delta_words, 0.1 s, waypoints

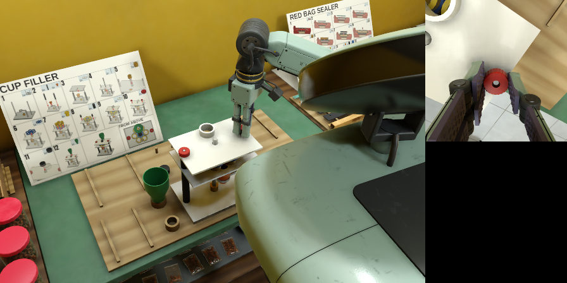R 93 638 768, 0 100 0, 50 0 87, 26. Base. Camera 864, 1 67 74, 100 -2 0

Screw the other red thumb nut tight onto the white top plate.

R away 1 cw 3 close 5 B500500500
